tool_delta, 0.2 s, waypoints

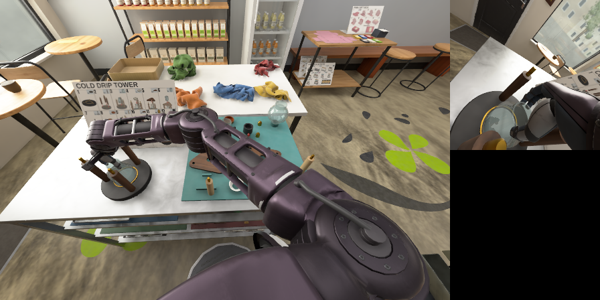R -409 460 299, 0 100 -1, -92 1 39, 41, tips 12 11 105, 20 65 105, 4 66 106, -9 36 47, -18 35 42. Base. Head -28 52. Camera 1398, 0 78 62, 100 0 0

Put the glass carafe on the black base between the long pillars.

R500500506500499501485t501517497i499491499m500492499r501499501l501499501 B500500500
